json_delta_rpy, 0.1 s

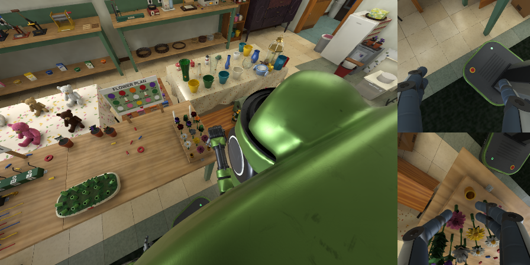R 379 -423 982, 15 11 -98, -41 91 4, 42, tips 0 -30 145, 12 29 147, -12 29 147. L 166 237 707, 31 -35 -88, -79 -61 -3, 126, tips 0 75 145, 12 -74 147, -12 -74 147. Base. Head -42 57. Camera 98 -62 1811, 40 -35 -85, -67 -75 0

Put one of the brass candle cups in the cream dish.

{"right": {"position": {"x": -0.4, "y": 3.0, "z": -7.3}, "rotation": {"roll": -0.4, "pitch": -0.5, "yaw": 3.1}}}
